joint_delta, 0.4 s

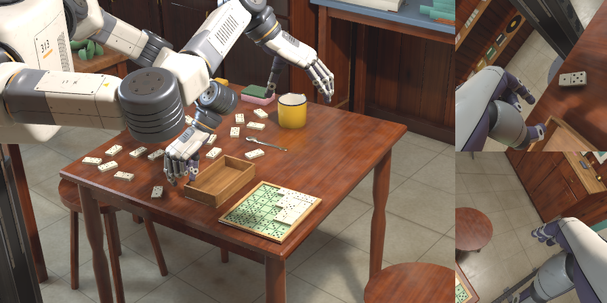R joints 90 14 -76 86 -126 91 -113, 625 17 374, 0 0 -100, 100 0 0, 96, tips 15 -12 123, 21 106 124, 4 106 125, -13 107 122, -28 104 102. L joints 31 47 -56 108 91 -87 -97, 335 166 66, 1 -7 -100, 80 60 -4, 19, tips 15 -23 124, 16 -70 126, 7 -44 74, -10 -40 66, -22 -39 60. Torso joints 736. Base. Camera 687 -1289 983, -14 86 -49, 99 13 -5

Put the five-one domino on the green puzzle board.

L509495413556443388375501t500501500i500500500m500500500l500500500 B500500500
